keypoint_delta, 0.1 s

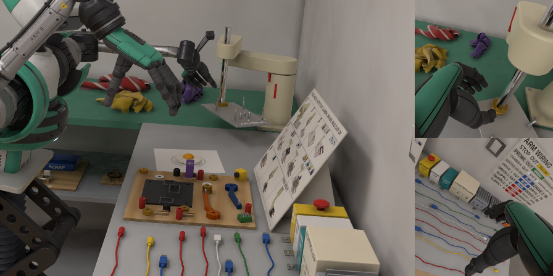R -92 324 1175, 0 100 0, 100 0 -7, 96, tips 15 -12 123, 21 106 124, 4 106 125, -13 107 122, -28 104 102. L 50 543 2305, 63 71 32, 45 1 -89, 44, tips 15 -17 124, 21 -77 125, 4 -77 125, -12 -77 122, -27 -79 109. Base. Camera 713, 2 31 95, 100 -8 0

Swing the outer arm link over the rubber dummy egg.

R500500500 L502500501501501499501501499t500500500i500500500m500500500r500500500l500499500 B500500500
